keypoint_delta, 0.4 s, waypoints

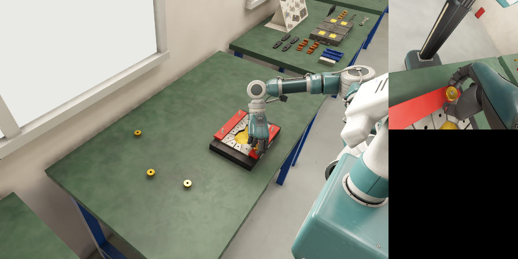R 268 782 729, -1 100 0, 8 0 -100, 37, tips 15 20 124, 24 73 125, 6 73 125, -10 40 66, -22 39 60. Base. Camera 1696, 2 69 72, 100 -2 0

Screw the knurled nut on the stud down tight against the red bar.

R498501500456499479546500520t500500500i500500500m500501500r500500499l500500500 B500500500
